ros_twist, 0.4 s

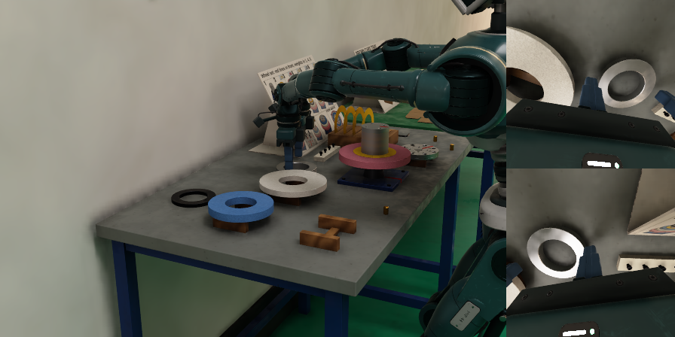R 604 -167 42, 0 3 -100, 25 -97 -3, 0. L 566 -21 48, 1 -3 -100, 25 -97 3, 0. Base. Camera -205 1558 620, 47 -83 -31, -88 -48 -3

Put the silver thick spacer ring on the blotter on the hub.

right_twist: {linear: {x: -0.002, y: -0.003, z: -0.005}, angular: {x: 0.00, y: 0.00, z: 0.00}}
right_gripper: {position: 0.001}
left_twist: {linear: {x: -0.001, y: -0.002, z: -0.007}, angular: {x: 0.00, y: 0.00, z: 0.00}}
left_gripper: {position: 0.000}
cmd_vel: {linear: {x: 0.000, y: 0.000}, angular: {z: 0.000}}
